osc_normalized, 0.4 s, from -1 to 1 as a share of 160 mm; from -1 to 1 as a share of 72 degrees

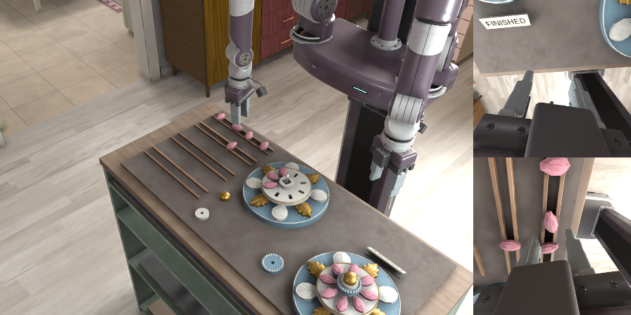R 306 -243 944, -1 0 -100, -96 -27 1, 38. L 316 284 1035, 0 0 -100, -27 -96 0, 54. Base. Camera 1132 648 1834, -51 -56 -66, -74 67 0

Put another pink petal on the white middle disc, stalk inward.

[-0.004, -0.005, -0.008, 0.000, 0.000, 0.000, 0.19, 0.002, 0.001, -0.001, 0.000, 0.000, 0.000, -0.16, 0.000, 0.000, 0.000]
